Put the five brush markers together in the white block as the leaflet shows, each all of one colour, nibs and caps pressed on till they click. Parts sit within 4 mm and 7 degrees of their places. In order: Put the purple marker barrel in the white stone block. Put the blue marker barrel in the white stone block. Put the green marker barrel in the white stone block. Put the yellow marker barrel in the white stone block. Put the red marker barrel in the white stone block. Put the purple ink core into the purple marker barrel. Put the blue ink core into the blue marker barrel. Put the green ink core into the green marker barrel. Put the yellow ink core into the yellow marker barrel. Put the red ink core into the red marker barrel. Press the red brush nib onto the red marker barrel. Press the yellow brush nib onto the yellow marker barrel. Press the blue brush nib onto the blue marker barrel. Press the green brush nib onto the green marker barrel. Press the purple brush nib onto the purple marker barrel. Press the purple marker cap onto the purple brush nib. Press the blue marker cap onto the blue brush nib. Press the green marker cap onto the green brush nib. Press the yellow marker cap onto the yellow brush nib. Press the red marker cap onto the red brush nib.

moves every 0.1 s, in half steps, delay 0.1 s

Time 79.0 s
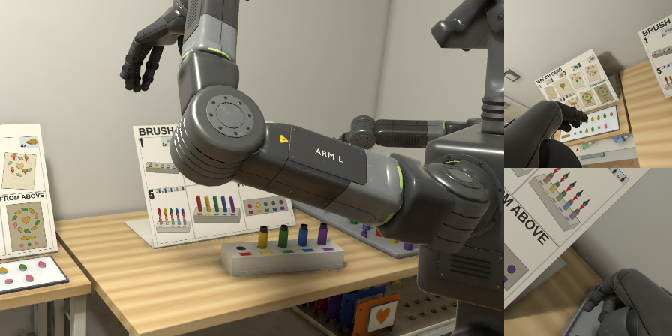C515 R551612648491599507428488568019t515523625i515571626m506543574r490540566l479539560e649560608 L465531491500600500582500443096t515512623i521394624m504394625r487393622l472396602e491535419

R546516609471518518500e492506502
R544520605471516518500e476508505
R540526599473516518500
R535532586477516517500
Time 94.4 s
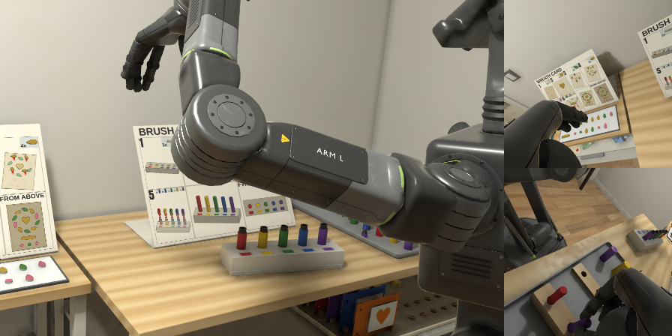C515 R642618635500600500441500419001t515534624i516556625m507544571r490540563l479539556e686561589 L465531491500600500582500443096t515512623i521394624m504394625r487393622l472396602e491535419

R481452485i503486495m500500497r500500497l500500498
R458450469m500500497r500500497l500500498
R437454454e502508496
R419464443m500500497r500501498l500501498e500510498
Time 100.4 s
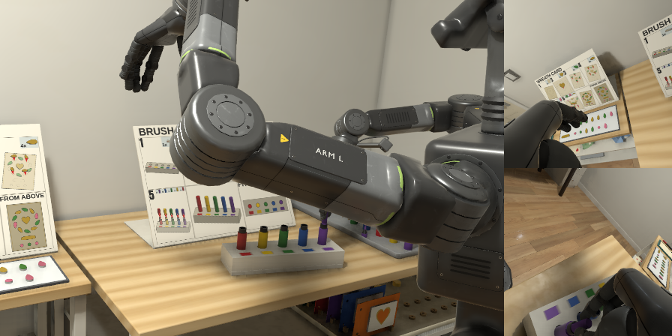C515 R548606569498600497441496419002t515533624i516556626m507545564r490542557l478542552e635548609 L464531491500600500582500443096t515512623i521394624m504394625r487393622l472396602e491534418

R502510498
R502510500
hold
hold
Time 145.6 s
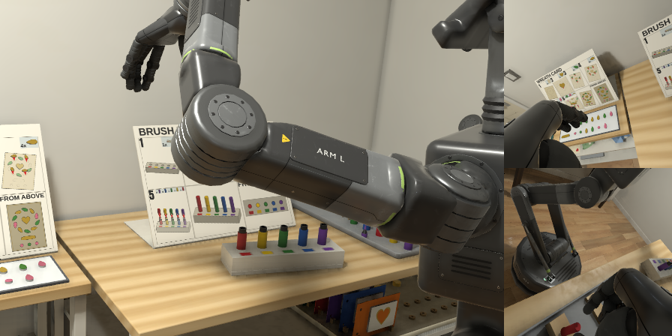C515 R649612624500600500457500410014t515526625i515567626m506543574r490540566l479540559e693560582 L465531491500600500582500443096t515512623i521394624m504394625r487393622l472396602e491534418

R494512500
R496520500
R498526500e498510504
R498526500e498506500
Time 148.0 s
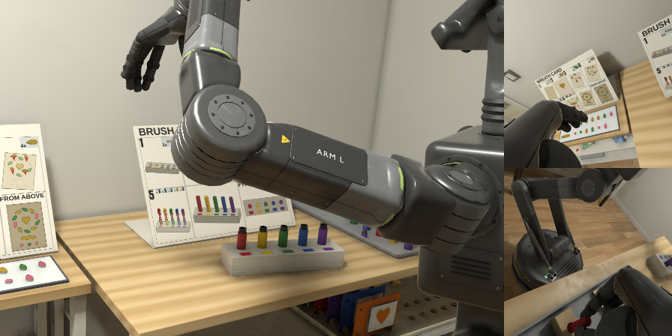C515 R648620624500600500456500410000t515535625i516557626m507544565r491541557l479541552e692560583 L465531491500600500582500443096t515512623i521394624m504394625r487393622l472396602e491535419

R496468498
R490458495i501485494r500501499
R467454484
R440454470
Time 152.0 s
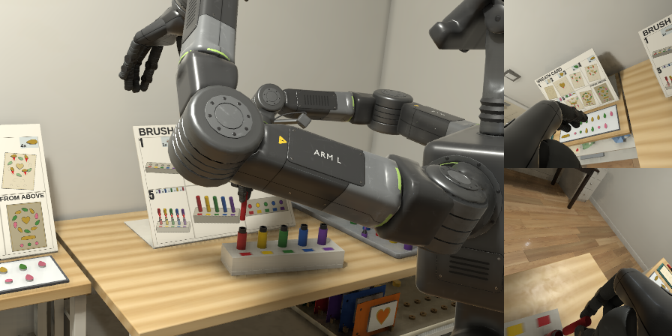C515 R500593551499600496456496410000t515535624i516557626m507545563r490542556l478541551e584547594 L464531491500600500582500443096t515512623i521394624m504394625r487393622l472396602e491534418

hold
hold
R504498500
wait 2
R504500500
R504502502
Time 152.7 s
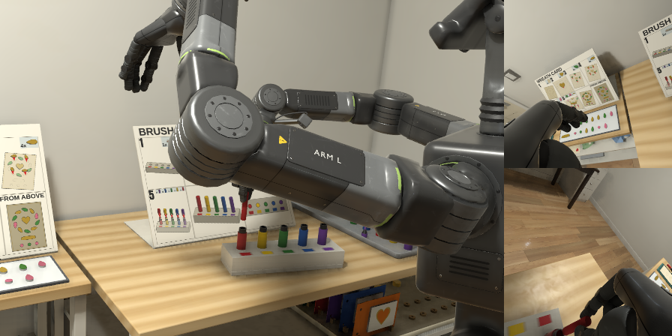C515 R501593552499600496456496410000t515535624i516557626m507545563r490542556l478541551e584547594 L464531491500600500582500443096t515512623i521394624m504394625r487393622l472396602e491534418

R504506502
R504508502
R504508500
R502508500
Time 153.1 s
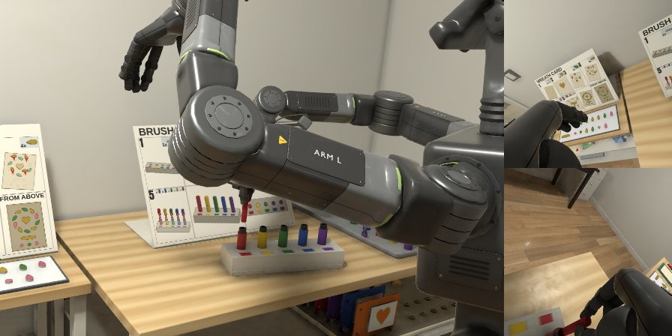C515 R501595552499600496456496410000t515535624i516557626m507545563r490542556l478541551e584548595 L464531491500600500582500443096t515512623i521394624m504394625r487393622l472396602e491534418

R502508500
R502508500
R502508500
R504508500e500500500
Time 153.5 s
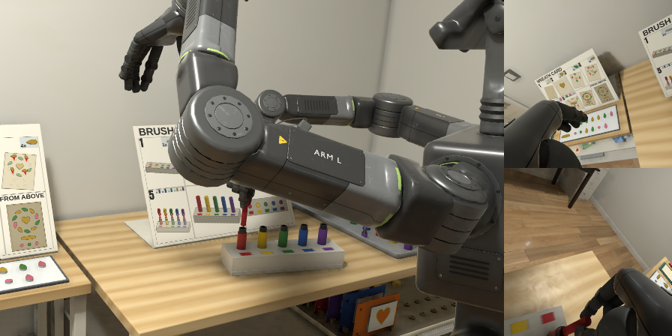C515 R501597552499600496456496410000t515535624i516557626m507545563r490542556l478541551e584549595 L464531491500600500582500443096t515512623i521394624m504394625r487393622l472396602e491534418

R504510500
R502508500
R502508500
R502508500
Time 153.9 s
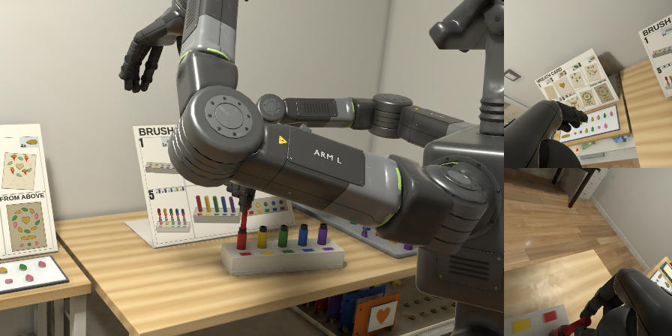C515 R501599552499600496456496410000t515535624i516557626m507545563r490542556l478541551e584550595 L464531491500600500582500443096t515512623i521394624m504394625r487393622l472396602e491534418

R504510500
R504510500
R502508500
R502508500
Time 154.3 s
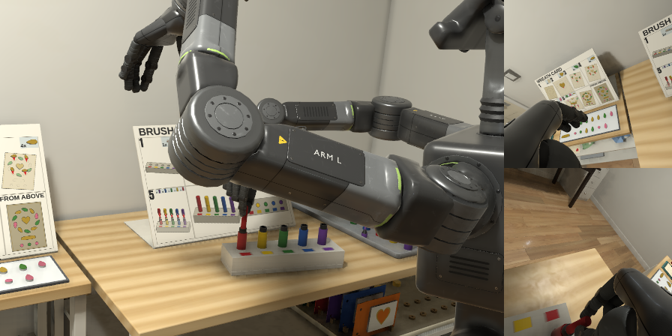C515 R501601552499600496456496410000t515535624i516557626m507545563r490542556l478541551e584551595 L464531491500600500582500443096t515512623i521394624m504394625r487393622l472396602e491534418

R502508500
R504508500
R504508502
R504510502
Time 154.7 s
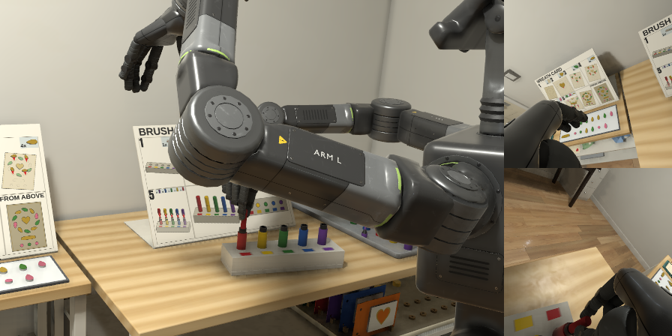C515 R501604552499600496456496410000t515535624i516557626m507545563r490542556l478541551e584552595 L464531491500600500582500443096t515512623i521394624m504394625r487393622l472396602e491534418

R502510500
R502508500
R502508500
R502508500
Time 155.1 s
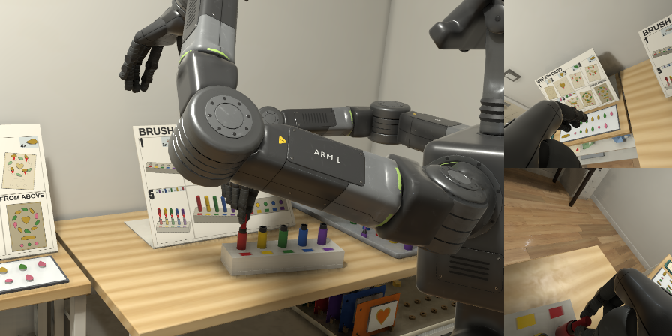C515 R501606552499600496456496410000t515535624i516557626m507545563r490542556l478541551e584554595 L464531491500600500582500443096t515512623i521394624m504394625r487393622l472396602e491534418

R502508500
R504508500
R504508500
Re502498500
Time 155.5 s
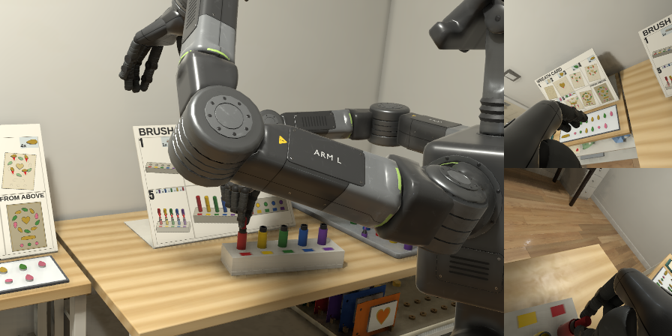C515 R501608552499600496456496410000t515535624i516557626m507545563r490542556l478541551e584555595 L464531491500600500582500443096t515512623i521394624m504394625r487393622l472396602e491534418

R502500500
hold
hold
Rt501513496i502486495m500500499r500501500
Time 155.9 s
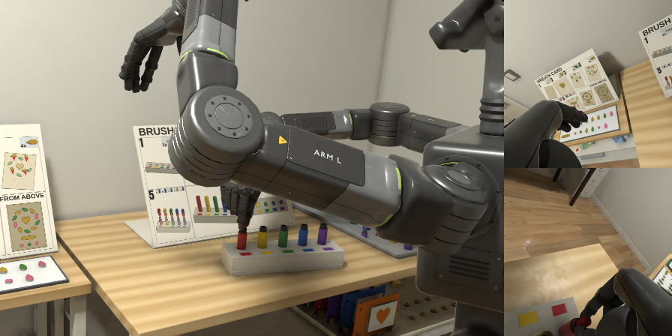C515 R501609552499600496456496410000t515535624i516557626m507545563r490542556l478541551e584555595 L464531491500600500582500443096t515512623i521394624m504394625r487393622l472396602e491534418

Rt501506498i501494498
R502496500t500499500i500501500m500500501r500499500
Rm500500501r500499500
Rt500499500i500502500
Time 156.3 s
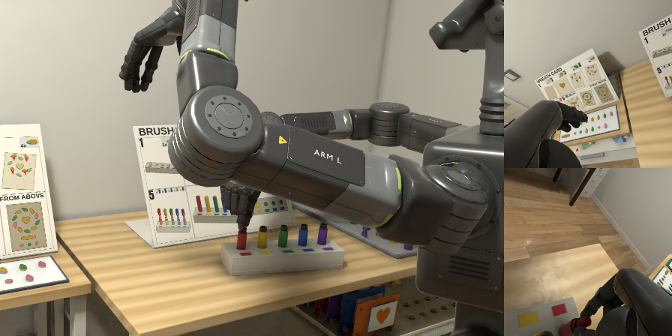C515 R501609552499600496456496410002t515534625i516558626m507545563r490542556l478541551e584555595 L464531491500600500582500443096t515512623i521394624m504394625r487393622l472396602e491534418

Rt501498500i500502500
Rt500496500i499504500
Rt500492500i499508500m500500502r500500503l500500503
Rt500495500m500497505r500499504l500499503
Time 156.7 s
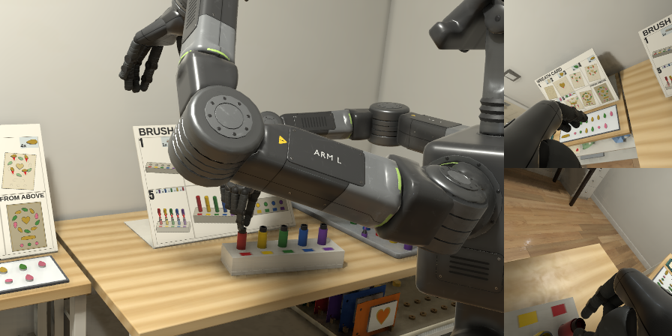C515 R501609552499600496456496410007t515531625i515561626m507545564r490542556l478541551e584554595 L464531491500600500582500443096t515512623i521394624m504394625r487393622l472396602e491534418

Rm500499507r500499507l501498506
Rm500500505l500499504
Rm500501504r500499504l500500503
Ri500499499r500500502l500500502
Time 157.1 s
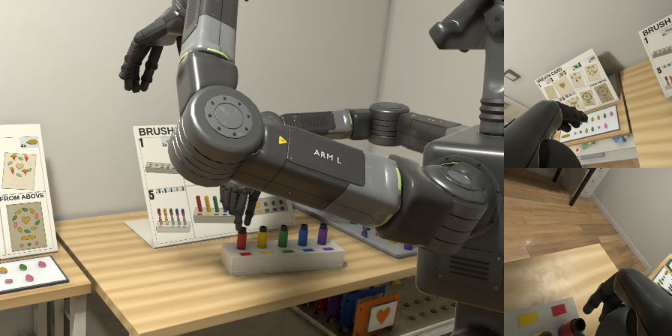C515 R501609552499600496456496410014t515527625i515568626m507544570r490541563l478540557e584554595 L464531491500600500582500443096t515512623i521394624m504394625r487393622l472396602e491534418

Rm499500502r500500502
Rm499500502
R504496500l500500501
hold
R508490506500504500500m500500501
R513482517500508500500i500501500
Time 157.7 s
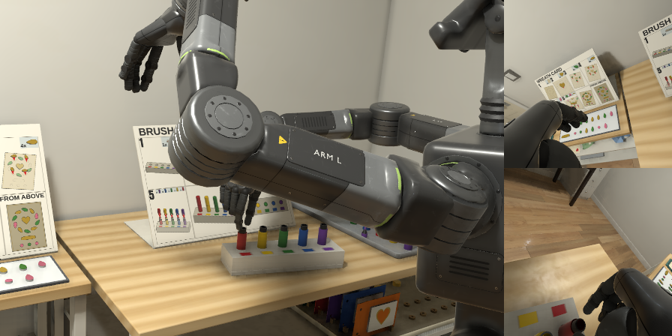C515 R501609552499600496456496410013t515527625i515567625m506543574r490540566l478540559e584554595 L464531491500600500582500443096t515512623i521394624m504394625r487393622l472396602e491534418

R526476540500516500500
R542478567500528500500e568482538
R555488585500536500500e586482543
R563496596500538500500e592484539
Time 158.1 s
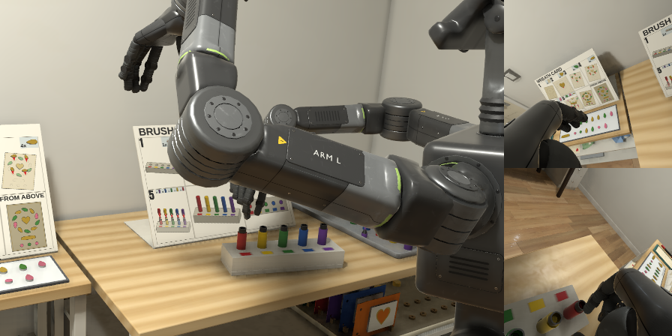C515 R507605562498600497443496418014t515527625i515568625m506543574r490540566l478540559e592552600 L464531491500600500582500443096t515512623i521394624m504394625r487393622l472396602e491534418

R563502596498538500500
R561504594500540498500
R561506594500540498500
R559504596500540498500e581498515
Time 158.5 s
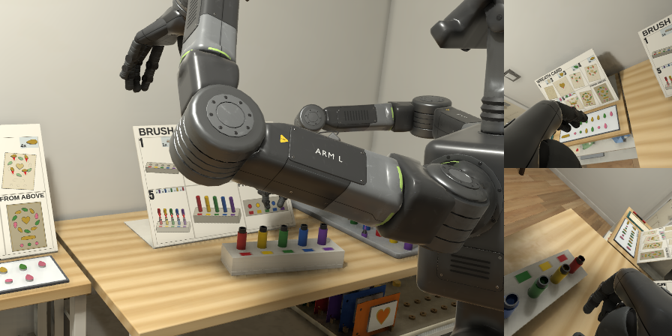C515 R520605582498600497422497438014t515527625i515568625m506543574r490540566l478540559e612550607 L464531491500600500582500443096t515512623i521394624m504394625r487393622l472396602e491534418

R561506596500540498500e580492509
R559506594500540500500
R561504596502540500500
R561506594502540498500
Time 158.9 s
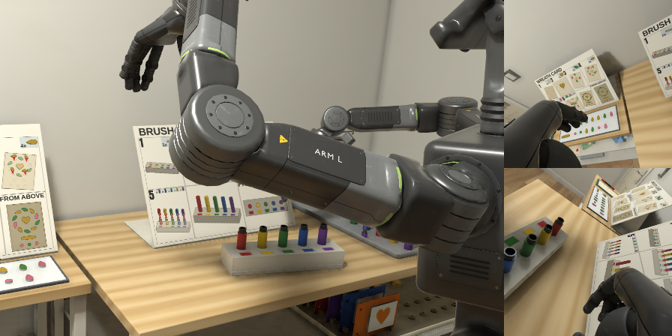C515 R532607603497600497407496463014t515527625i515568625m506543574r490540566l478540559e630549610 L464531491500600500582500443096t515512623i521394624m504394625r487393622l472396602e491534418

R559506594500538498500
R559506594500538498500e550500495
R561506596500540498500
R561504596502540500500
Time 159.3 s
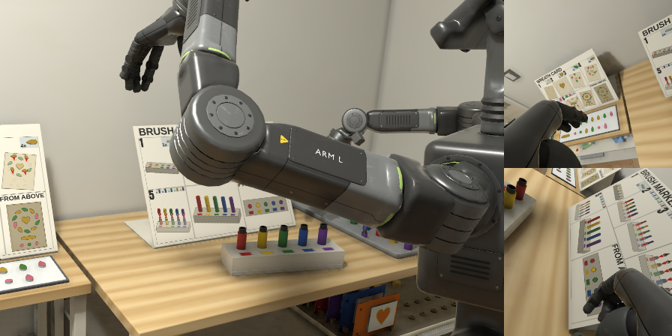C515 R545609623498600498400498491014t515527625i515568625m506543574r490540566l478540559e642551609 L464531491500600500582500443096t515512623i521394624m504394625r487393622l472396602e491535418

R561506594502540498500
R561506594500540498500
R559504594500540498500e524500493
R559504594502540498500e518498495
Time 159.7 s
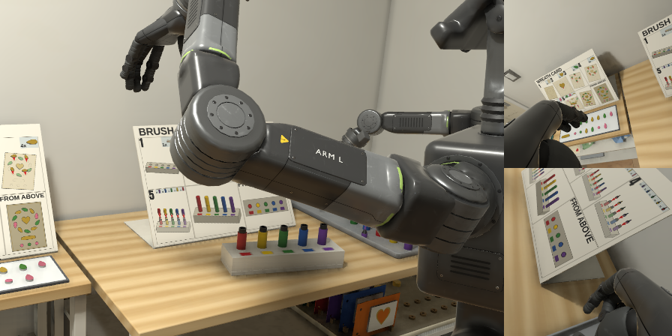C515 R557611643498600498402499520014t515527625i515568625m506543574r490540566l478540559e651552608 L465531491500600500582500443096t515512623i521394624m504394625r487393622l472396602e491535418

R559504596502540498500e510500497
R559506594500540498500e504502498
R559504594502540500500e500498500
R559508592502540498500
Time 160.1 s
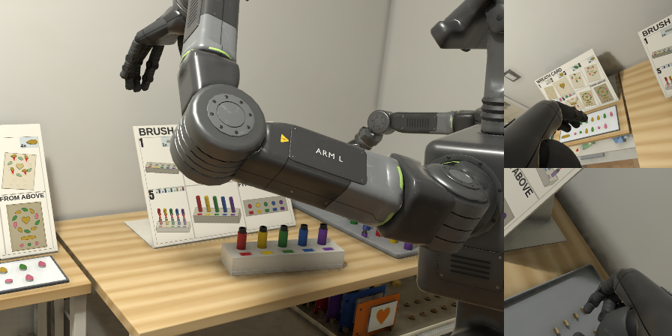C515 R570612664499600498412500548014t515527625i515568625m506543574r490540566l478540559e653552607 L465531491500600500582500443096t515512623i521394624m504394625r487393622l472396602e491534418

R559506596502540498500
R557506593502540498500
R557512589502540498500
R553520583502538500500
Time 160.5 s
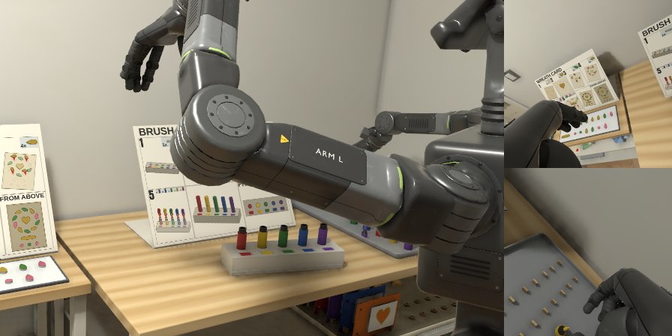C515 R582614684500600499430500571014t515527625i515568625m506543574r490540566l478540559e649553608 L465531491500600500582500443096t515512623i521394624m504394625r487393622l472396602e491535419

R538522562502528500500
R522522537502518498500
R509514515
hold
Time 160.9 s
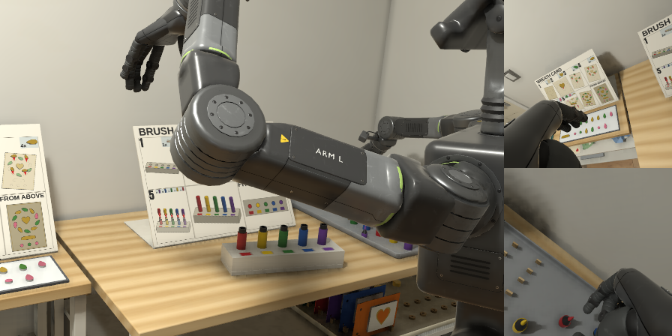C515 R589620696500600500444500583014t515527625i515568625m506543574r490540566l478540559e642556609 L465531491500600500582500443096t515512623i521394624m504394625r487393622l472396602e491535418

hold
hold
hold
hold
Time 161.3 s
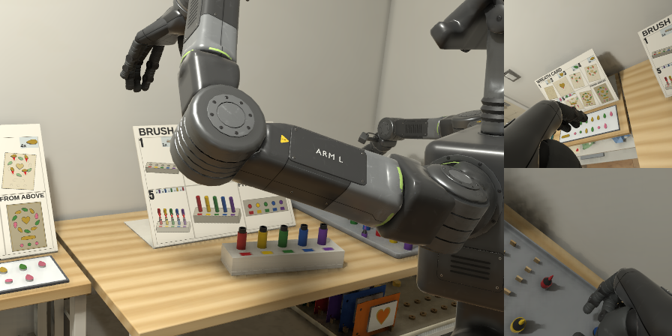C515 R590620696500600500444500583014t515527625i515568625m506543574r490540566l478540559e641557610 L465531491500600500582500443096t515512623i521394624m504394625r487393622l472396602e491535418

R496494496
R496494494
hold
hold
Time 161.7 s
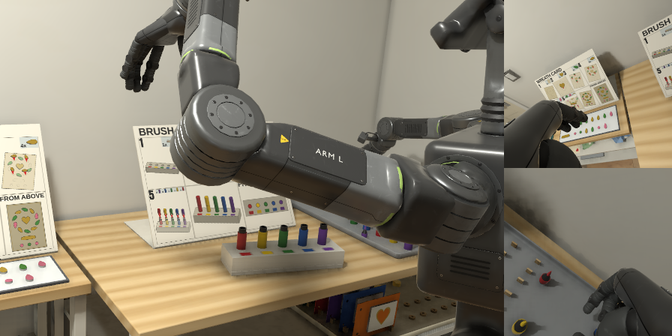C515 R589620695500600500444500583014t515527625i515568625m506543574r490540566l478540559e641557609 L465531491500600500582500443096t515512623i521394624m504394625r487393622l472396602e491534418

hold
R486494497500504500500
R468488496500508500500
R442482493500512500500e458484504
R424482492500516500500e440482502
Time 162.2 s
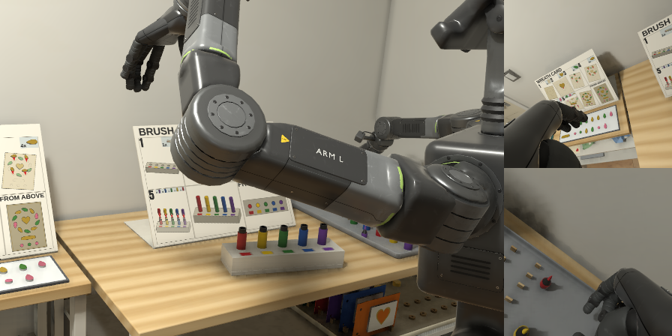C515 R586619695500600500446500584014t515527625i515568625m506543574r490540566l478540559e639556610 L465531491500600500582500443096t515512623i521394624m504394625r487393622l472396602e491535418

R420488493500518500500
R430500494500518500500
R454510493500512500500
R478512495502506500500
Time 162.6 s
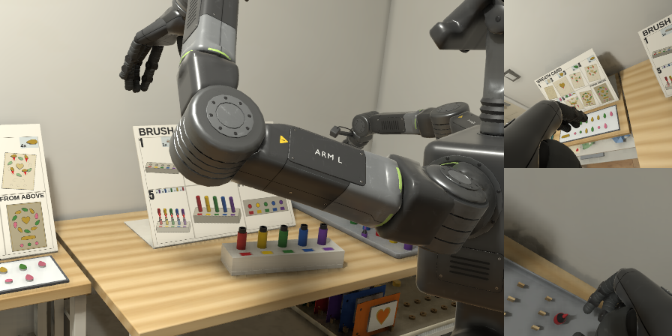C515 R570617694500600499457500590014t515527625i515568625m506543574r490540566l478540559e626554610 L464531491500600500582500443096t515512623i521394624m504394625r487393622l472396602e491535419

R496508498
hold
R500496498500500500500
hold
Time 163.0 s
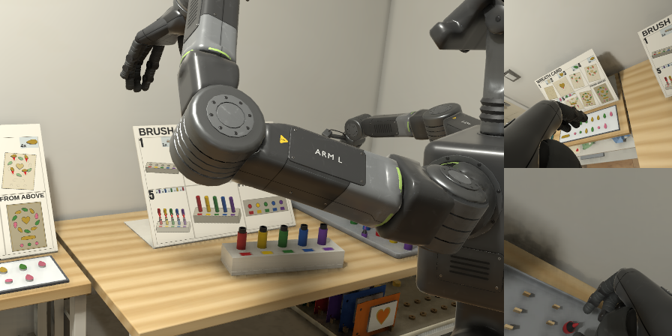C515 R568620694500600500459500591014t515527625i515568625m506543574r490540566l478540559e623555610 L465531491500600500582500443096t515512623i521394624m504394625r487393622l472396602e491535419

hold
R500506498
R500516498
R500524498
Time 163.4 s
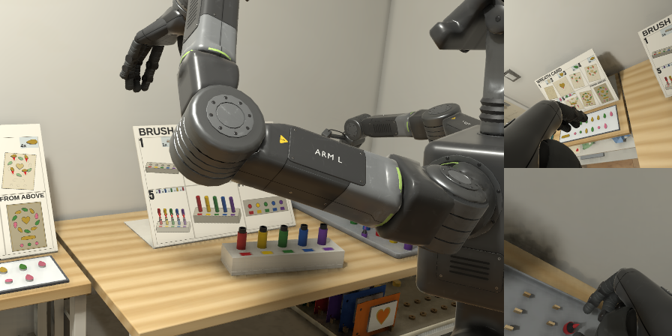C515 R567620694500600500459500591014t515527625i515568625m506543574r490540566l478540559e623556610 L464531491500600500582500443096t515512623i521394624m504394625r487393622l472396602e491535418

R500528498
R500530498
R500526498t500504500i500498500
R500518498t500506500i500496500
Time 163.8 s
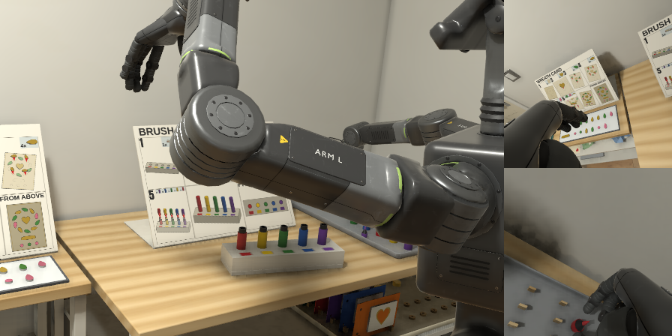C515 R567626694500600500459500591014t515527625i515568625m506543574r490540566l478540559e621559609 L464531491500600500582500443096t515512623i521394624m504394625r487393622l472396602e491535418

R500508498i500496500
R500502498t500505500i500496500
Rt500505500i500496500
Rt500505500i500495500
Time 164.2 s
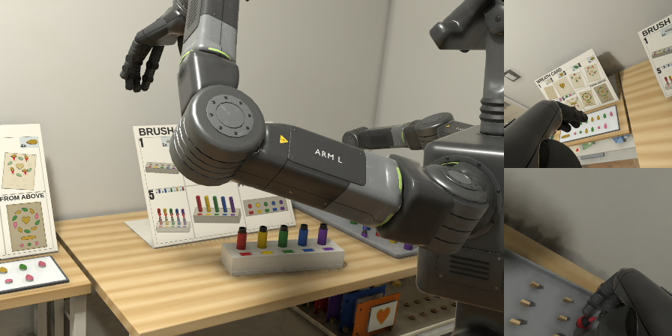C515 R567630695500600500459500591006t515533625i515564625m506543574r490540566l478540559e620561609 L465531491500600500582500443096t515512623i521394624m504394625r487393622l472396602e491535419

Rt500501500i500499500
Rt501507497i501493497m500500499r500500499
Rt501515494i502486495m500500497r500500497l501500498
Rt502519493i503482494
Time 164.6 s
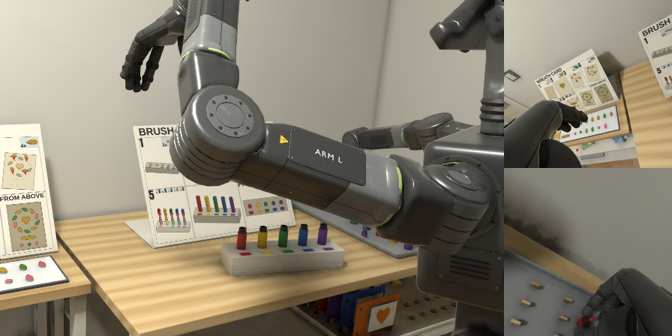C515 R567629694500600500459500591003t515535624i516562625m506544574r490540565l478540559e620561609 L465531491500600500582500443096t515512623i521394624m504394625r487393622l472396602e491535419

R502492496i503483494m500500497r500500497l501500497
R502484496m500500497r500500497
R497472484t501512496i501489496m500500497l500500498
R490460461t501507498i501493498m500500497r500500497l500500498
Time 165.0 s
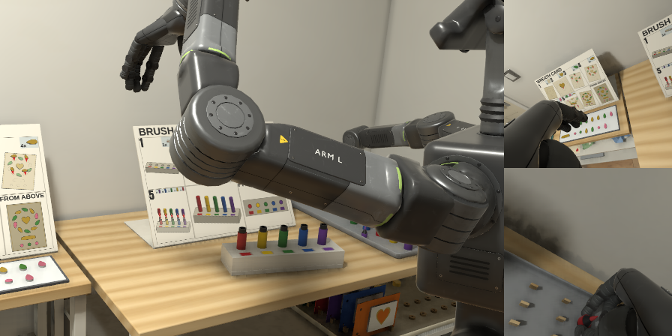C515 R567628694500600500459500591001t515536624i516561625m506544570r490540561l479540556e620561609 L465531491500600500582500443096t515512623i521394624m504394625r487393622l472396602e491535419

R486458433m500500497l500500498
R479466411t501509497i502491497m500500497r500501497l500501498e566466500
R472472396t501511496i501489496m500500497l500501498e554476499
R468474394t501513496i501487496m500500497r499501498l500501498
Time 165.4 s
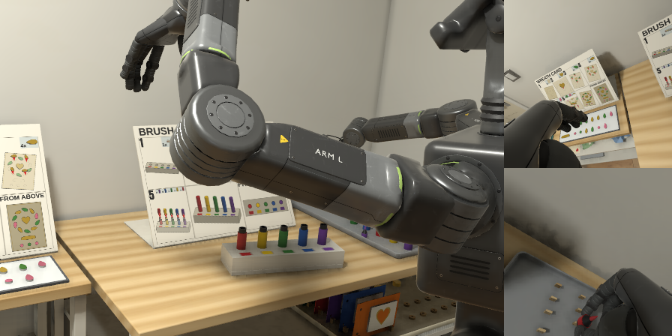C515 R563621680500600500459499591002t515535624i516561625m506544566r491541558l479540553e632552610 L465531491500600500582500443096t515512623i521394624m504394625r487393622l472396602e491534418

R464478394t502515495i502486495r499501498l500501498
R464482394t502517494i503484495m500501498
R464482394t502517494i503483494r500501499
R464482394r500502499e492484500
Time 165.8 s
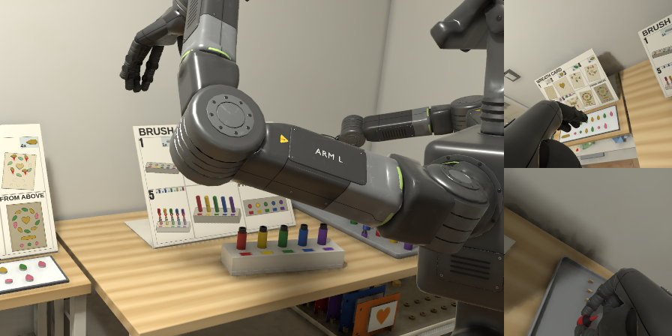C515 R556617658500600501459499591002t515536624i516561625m506545563r490542556l478542551e639548609 L464531491500600500582500443096t515512623i521394624m504394625r487393622l472396602e491534418

R460480393e482480499
R458480393500500500500e472480500
R458480395e466482500
R458482397e458484500
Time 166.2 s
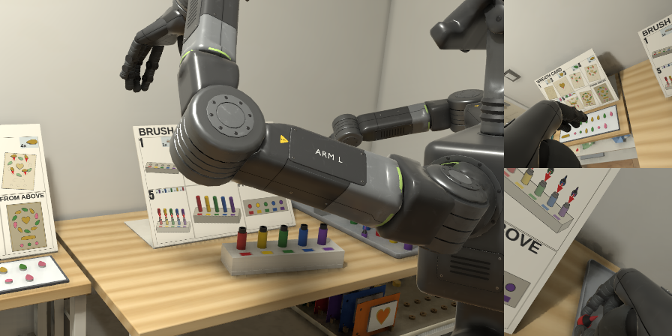C515 R547613636499600501460499591002t515536624i516561625m506545563r490543556l478542551e636545609 L464531491500600500582500443096t515512623i521394624m504394625r487393622l472396602e491535419

R458482397e450484497
R458484397e442482495
R456482397e434478490
R454480401t501515495i502485495e427478486
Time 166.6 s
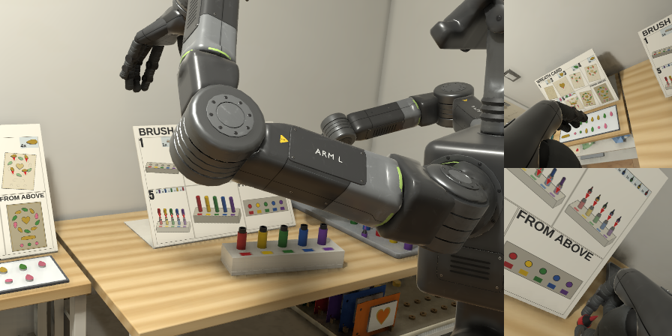C515 R538610615499600501460499591002t515536624i516561625m506545563r490543556l478542551e626541608 L464531491500600500582500443096t515512623i521394624m504394625r487393622l472396602e491534418

R452480401t501514495i502487495e423478481
R452480401t501512496i502489496e419484477
R452480401t501514495i502487495e418482471
R450480401t501512496i501488496e416482465
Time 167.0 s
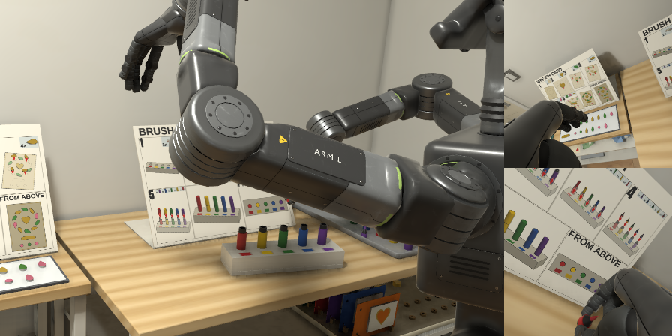C515 R528606594499600501460499591002t515536624i516561625m506545563r490543556l478542551e610537605 L464531491500600500582500443096t515512623i521394624m504394625r487393622l472396602e491534419

R449480405t502514496i502487496e416484459
R447482405t502515495i503485495e413488451
R445480407t501514495i502486495e417490447
R445482409t501511496i501488496e419492441
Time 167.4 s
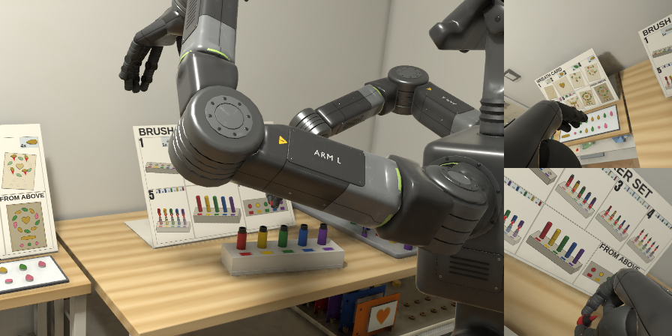C515 R517602574500600501460499591002t515536624i516561625m506545563r490543556l478542551e592534596 L464531491500600500582500443096t515512623i521394624m504394625r487393622l472396602e491535419

R445488411t502513495i502486495
R445494417500500502500t502515495i503485495
R454504433t501513496i502486496
R470510458t501511496i501488496
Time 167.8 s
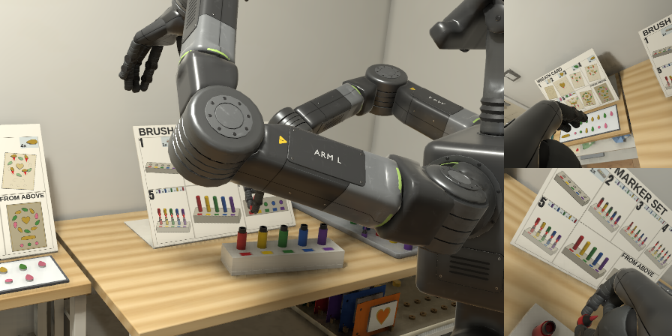C515 R504601555500600501460499591002t516536624i516561625m506545563r490543556l478542551e576533583 L464531490500600500582500443096t515512623i521394624m504394625r487393622l472396602e491534418

R487510481t501513495i501486495
Rt501508498i502492498
Rt501507498i501493498
hold
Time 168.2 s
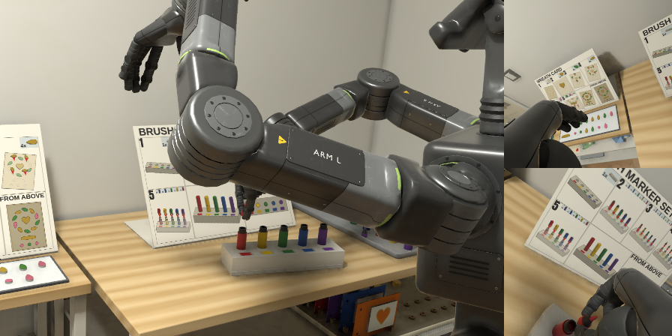C515 R501603552499600501460499592003t515535624i516561625m506545563r490543556l478542551e570535578 L464531491500600500582500443096t515512623i521394624m504394625r487393622l472396602e491534419

hold
hold
hold
R504498502
R506498504
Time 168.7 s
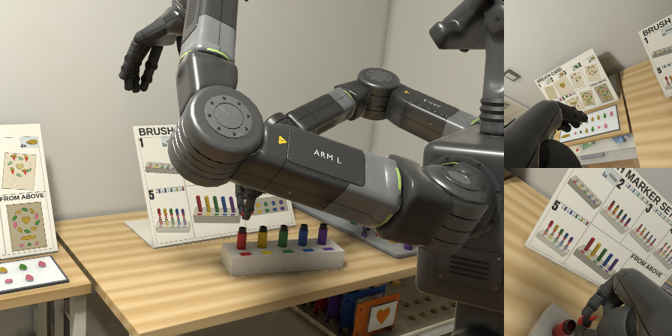C515 R501603552499600501460499591003t516535624i515561625m506545563r490543556l478542551e570535579 L464531491500600500582500443096t515512623i521394624m504394625r487393622l472396602e491534418

hold
hold
hold
R502500500
R498502498
